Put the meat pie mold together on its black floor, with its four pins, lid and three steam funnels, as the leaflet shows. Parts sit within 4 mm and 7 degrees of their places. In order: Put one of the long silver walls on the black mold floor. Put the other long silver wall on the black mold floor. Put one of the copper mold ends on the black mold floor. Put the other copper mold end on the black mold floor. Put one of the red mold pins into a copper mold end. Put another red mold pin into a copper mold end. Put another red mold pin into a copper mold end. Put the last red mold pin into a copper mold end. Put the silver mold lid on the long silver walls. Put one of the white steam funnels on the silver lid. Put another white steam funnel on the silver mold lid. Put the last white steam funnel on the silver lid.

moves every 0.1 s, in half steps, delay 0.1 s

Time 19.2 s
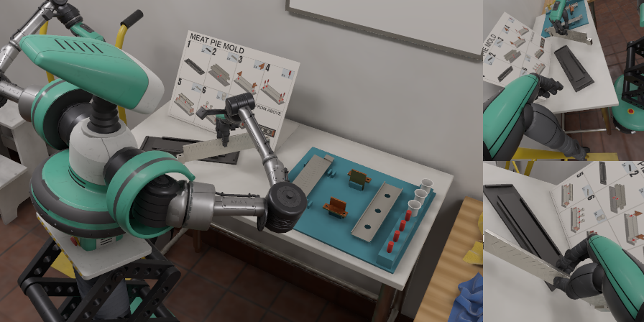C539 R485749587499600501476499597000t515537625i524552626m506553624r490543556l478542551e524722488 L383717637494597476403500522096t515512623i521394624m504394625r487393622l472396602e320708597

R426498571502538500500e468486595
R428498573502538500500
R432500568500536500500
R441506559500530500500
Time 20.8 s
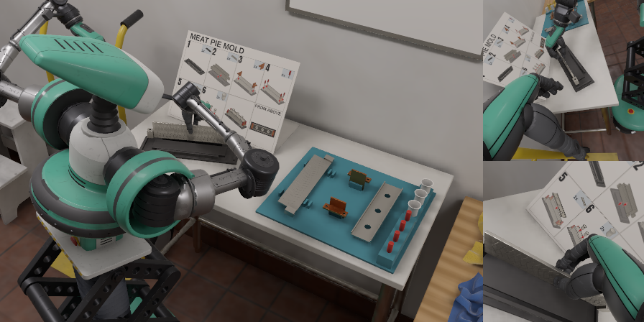C539 R461756611496600504520497598000t515537625i524552626m506553624r490543556l478542551e510723518 L383717637494597476403500522096t515512623i521394624m504394625r487393622l472396602e320708597

R500506500
R500506500
R500504502
R501500506
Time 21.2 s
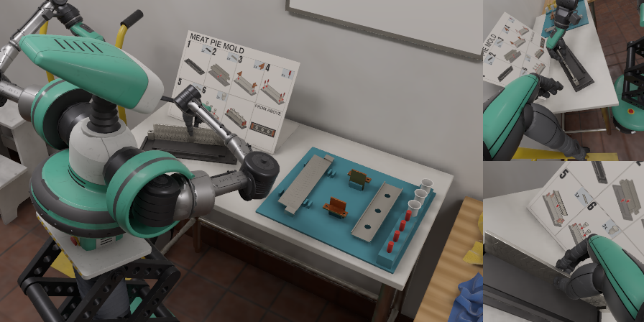C539 R461758611495600504520497598000t515537625i524552626m506553624r490543556l478542551e510725518 L383717637494597476403500522096t515512623i521394624m504394625r487393622l472396602e320708597

R501498508
R501498506
R500498504500502498500
R498500502500502496500
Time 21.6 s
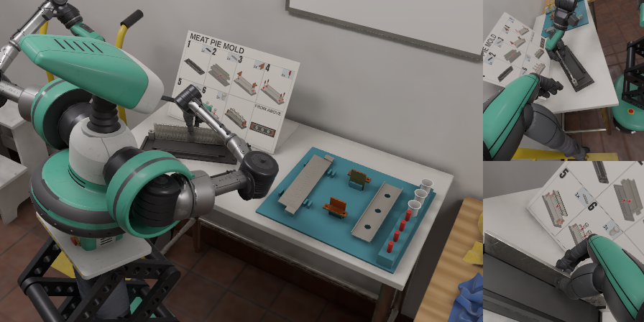C539 R461758613495600504520497598000t515537625i524552626m506553624r490543556l478542551e509725518 L383717637494597476403500522096t515512623i521394624m504394625r487393622l472396602e320708597

R496500500500500496500
R496500498
R496498500
R494500501
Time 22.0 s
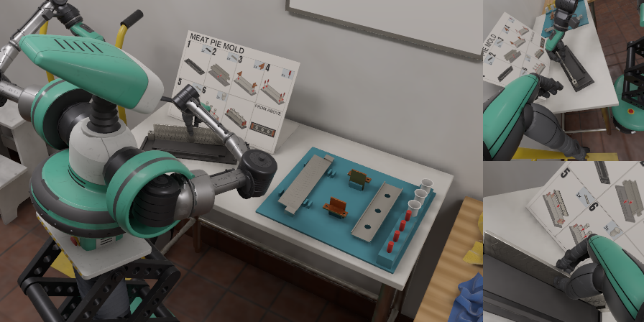C539 R461759613498600504520497598000t515537625i524552626m506553625r490543556l478542551e509724519 L383717637494597476403500522096t515512623i521394624m504394625r487393622l472396602e320708597

R498502498500500502500
R502506496500500504500e505500493
R504506498502500504500
R502504498
